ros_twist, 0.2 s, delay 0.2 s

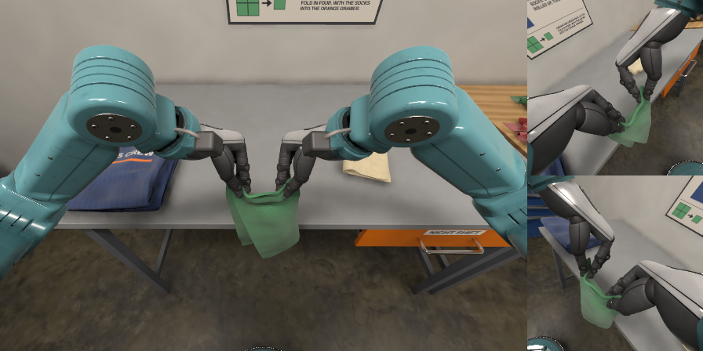R 394 -38 1030, -23 24 -94, 93 34 -14, 0, tips 12 42 124, 22 52 126, 5 60 122. L 394 40 1031, -23 -24 -94, -93 35 14, 0, tips 13 -42 125, 22 -53 126, 4 -61 122. Base. Head 0 49. Camera 156 0 1335, 66 0 -75, 0 -100 0

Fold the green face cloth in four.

right_twist: {linear: {x: -0.002, y: -0.001, z: -0.011}, angular: {x: 0.00, y: 0.00, z: 0.00}}
right_gripper: {position: 0.000}
right_thumb: {thumb_x: 0.000, thumb_y: 0.000, thumb_z: 0.000}
right_index: {index_x: 0.000, index_y: 0.000, index_z: 0.000}
right_middle: {middle_x: 0.000, middle_y: 0.000, middle_z: 0.000}
left_twist: {linear: {x: 0.000, y: 0.000, z: -0.011}, angular: {x: 0.00, y: 0.00, z: 0.00}}
left_gripper: {position: 0.000}
left_thumb: {thumb_x: 0.000, thumb_y: 0.000, thumb_z: 0.000}
left_index: {index_x: 0.000, index_y: 0.000, index_z: 0.000}
left_middle: {middle_x: 0.000, middle_y: 0.000, middle_z: 0.000}
cmd_vel: {linear: {x: 0.000, y: 0.000}, angular: {z: 0.00}}
head: {pan: 0.00, tilt: 0.00}
